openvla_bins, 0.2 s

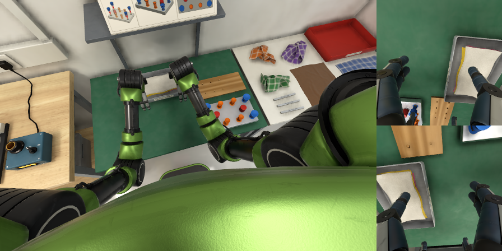R -44 -196 813, 0 37 93, 26 90 -36, 118, tips 0 -68 146, 12 67 147, -12 67 147. L -229 -150 796, 0 37 93, -26 -90 36, 117, tips 0 68 146, 12 -66 147, -12 -66 147. Base. Head -15 69. Camera 1630, 0 -36 -93

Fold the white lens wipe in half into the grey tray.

131 140 120 128 128 128 255 128 125 128 128 131 128 128 130 128 131 139 120 128 128 128 255 128 130 128 128 125 128 128 125 128 128 128 128 128 128
